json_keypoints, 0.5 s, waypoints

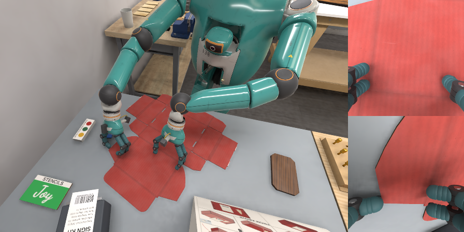R 708 -139 9, 42 21 -88, -8 98 20, 48, tips 0 -35 130, 12 30 131, -12 30 131. L 616 56 22, 43 5 -90, 3 -100 -5, 93, tips 0 55 145, 12 -54 147, -12 -55 146. Base. Camera 830 216 607, -54 -34 -78, -56 83 2
{"right": {"points": [657.8, -164.8, 115.2, 710.6, -172.4, 2.5, 705.0, -106.1, 15.8], "thumb": [0.0, -34.5, 130.3], "index": [11.5, 30.4, 130.5], "middle": [-11.5, 30.4, 130.5]}, "left": {"points": [564.6, 49.8, 129.9, 617.2, -0.2, 19.0, 614.3, 112.3, 24.1], "thumb": [0.0, 55.3, 145.3], "index": [11.5, -54.1, 147.0], "middle": [-11.5, -54.6, 146.4]}, "base": [0.0, 0.0, 0.000]}

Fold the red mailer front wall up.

{"right": {"points": [660.6, -153.6, 135.5, 712.1, -154.0, 24.0, 707.9, -102.3, 34.3], "thumb": [0.0, -27.1, 128.2], "index": [11.5, 30.9, 131.0], "middle": [-11.5, 30.9, 131.0]}, "left": {"points": [565.4, 49.7, 114.8, 616.8, -0.8, 3.3, 614.1, 113.0, 8.6], "thumb": [0.0, 59.5, 145.0], "index": [11.5, -54.5, 147.0], "middle": [-11.5, -47.6, 147.4]}, "base": [0.5, -0.1, 0.000]}
